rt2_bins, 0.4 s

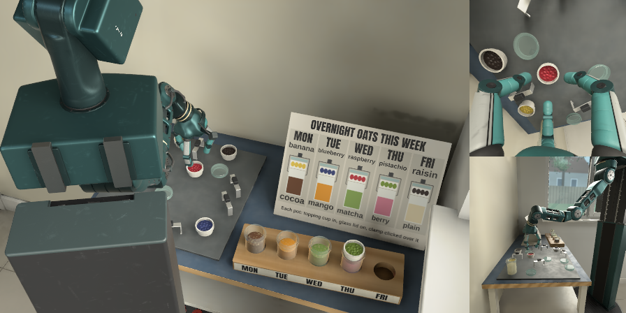R 588 -124 893, 0 -1 -100, -24 97 -1, 63, tips 0 -40 152, 34 20 152, -34 20 152. Base. Camera -588 -162 2012, 71 -5 -70, -9 -100 -2

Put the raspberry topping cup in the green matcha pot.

0 128 127 91 130 128 130 164 128 133 128 125 126 128 133 125 128 128 128 128
